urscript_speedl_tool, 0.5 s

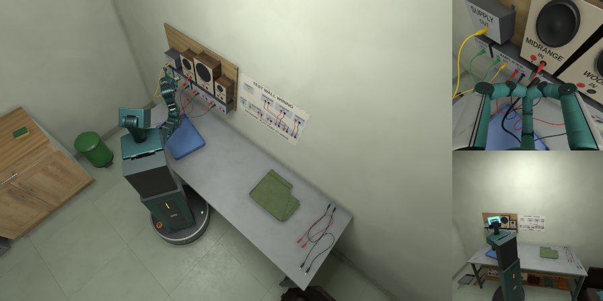R -347 1165 1261, 32 54 78, 85 21 -49, 1, tips 0 -10 137, 5 3 134, -9 5 137. Base. Camera 1620, 0 86 52, 100 0 0

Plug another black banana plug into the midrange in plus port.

speedl(in_tool([-0.024, -0.021, 0.117, 0.21, -0.40, -0.25]), a=5)
rq_move(235)
set_thumb([0.000, 0.010, -0.010])
set_index([-0.011, -0.006, -0.016])
set_middle([0.012, -0.007, -0.018])
set_base([0.000, 0.000, 0.000])
